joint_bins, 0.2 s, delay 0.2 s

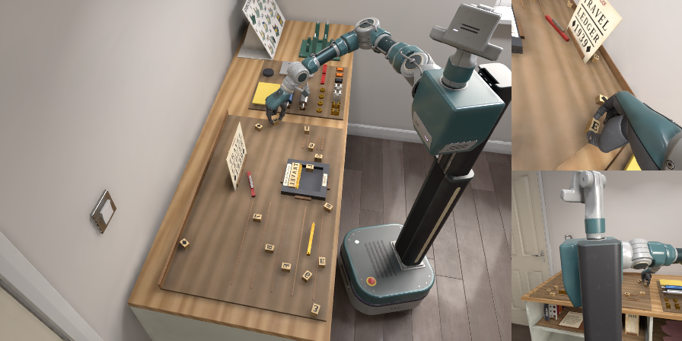R joints 48 81 -68 97 82 -35 -1, 511 -390 898, 0 0 -100, 96 29 0, 13, tips 15 28 124, 16 67 125, 7 44 73, -10 41 64, -21 39 58. Torso joints 739. Base. Camera 761 868 2030, -8 -65 -75, -99 15 -2

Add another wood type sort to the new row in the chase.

135 132 135 135 140 114 112 0 128 128 128 128 128 128 128 128 127 128 128 128 128 129 127 128 128 128 128
